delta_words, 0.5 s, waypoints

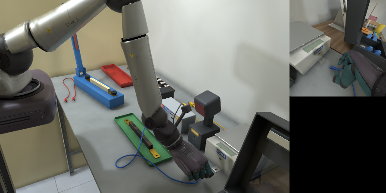R 172 562 571, 30 92 25, 63 0 -78, 9, tips 17 30 107, 18 64 108, 7 44 69, -10 41 60, -22 40 55. Base. Camera 583, 0 46 89, 100 0 0

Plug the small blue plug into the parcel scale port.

R left 2 up 5 near 1 tipaway 0 close 2t500501500i500500500m499499505r500499506l501498505 B500500500
